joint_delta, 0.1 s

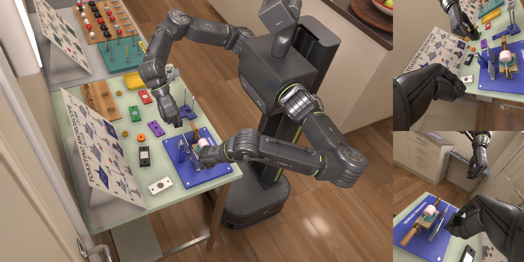R joints 111 17 -102 76 143 -65 -32, 487 56 188, -26 1 -96, 6 100 -1, 13, tips 13 21 105, 13 56 105, 5 37 53, -9 36 47, -18 35 43. L joints 134 73 -117 109 115 -64 -15, 473 279 201, 0 0 -100, -67 74 0, 0, tips 12 -35 104, 20 -42 105, 5 -42 105, -8 -35 51, -18 -34 46. Torso joints 609. Base. Camera 803 759 1046, -32 -56 -76, -90 43 6

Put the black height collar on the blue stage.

R482394516379514469471487t501520494i502482494m500500501r500500500l500500500 L500500500500500500500500t500496499i499503499m500501499r500500500l500500500 B500500500
